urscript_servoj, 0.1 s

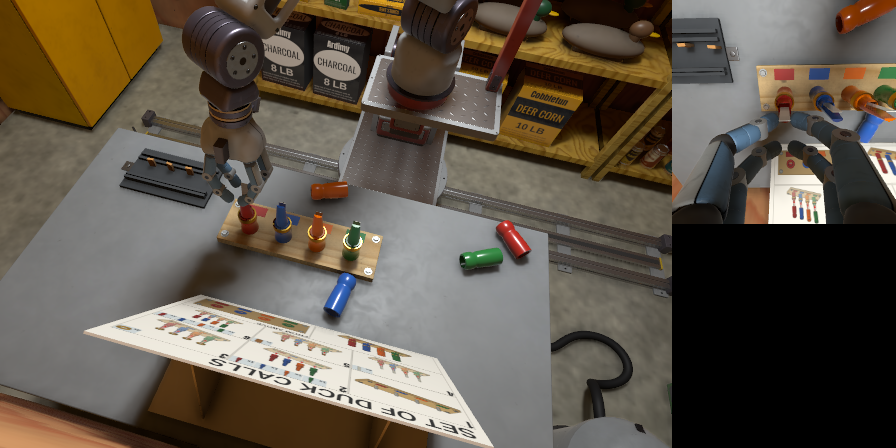R joints 28 26 98 5 48 -122, 816 -260 1011, 14 0 -99, -2 100 -1, 11, tips 18 -12 147, 18 15 147, -18 12 146, -18 -11 146. Torso joints 399. Camera 1188 -26 1583, -52 -8 -85, -26 96 6
servoj([0.4823, 0.4623, 1.7134, 0.0839, 0.8382, -2.1216])
rq_move(232)
set_thumb([0.018, -0.012, 0.147])
set_index([0.018, 0.015, 0.147])
set_middle([-0.018, 0.012, 0.146])
set_ring([-0.018, -0.011, 0.146])
set_torso([0.399])

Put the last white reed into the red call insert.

servoj([0.4800, 0.4637, 1.7210, 0.0834, 0.8198, -2.1113])
rq_move(236)
set_thumb([0.018, -0.012, 0.146])
set_index([0.018, 0.013, 0.147])
set_middle([-0.018, 0.011, 0.146])
